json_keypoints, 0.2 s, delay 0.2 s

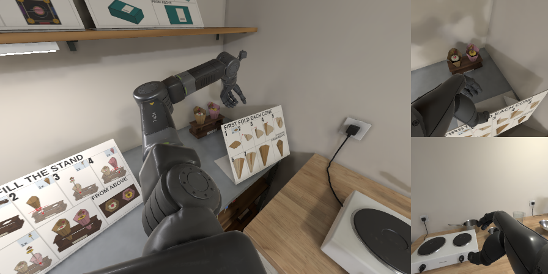R 380 -337 396, 35 74 -58, 90 -10 41, 63, tips 15 8 125, 24 85 125, 6 85 125, -10 41 66, -22 39 60. L 349 727 331, 61 -18 -77, 24 -88 40, 46, tips 15 -16 125, 21 -77 126, 4 -78 125, -13 -78 122, -28 -80 110. Base. Head 75 36. Camera 11 85 637, 20 78 -59, 97 -25 0
{"right": {"points": [338.7, -425.4, 465.0, 343.1, -332.5, 378.6, 417.7, -340.9, 412.8], "thumb": [15.3, 7.7, 124.7], "index": [23.6, 85.2, 125.3], "middle": [6.3, 85.2, 125.3], "ring": [-9.9, 40.6, 66.0], "little": [-21.7, 38.8, 59.6]}, "left": {"points": [275.9, 748.3, 423.3, 357.1, 697.5, 343.8, 340.9, 756.0, 317.4], "thumb": [15.1, -16.1, 124.6], "index": [20.7, -76.9, 125.5], "middle": [4.3, -77.7, 125.4], "ring": [-12.5, -77.9, 121.6], "little": [-27.7, -80.2, 109.5]}, "base": [0.0, 0.0, 0.000], "head": [1.316, 0.634]}

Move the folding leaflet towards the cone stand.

{"right": {"points": [338.6, -425.3, 465.1, 343.0, -332.4, 378.7, 417.5, -340.8, 412.8], "thumb": [15.6, 7.4, 124.7], "index": [23.6, 85.4, 125.0], "middle": [6.4, 85.5, 125.3], "ring": [-10.0, 40.7, 66.0], "little": [-21.3, 39.1, 59.2]}, "left": {"points": [298.5, 727.7, 381.5, 384.7, 674.8, 309.2, 367.9, 730.2, 278.3], "thumb": [15.1, -15.6, 124.7], "index": [20.6, -76.9, 125.5], "middle": [4.3, -77.8, 125.4], "ring": [-12.6, -77.8, 121.6], "little": [-27.6, -80.1, 109.5]}}
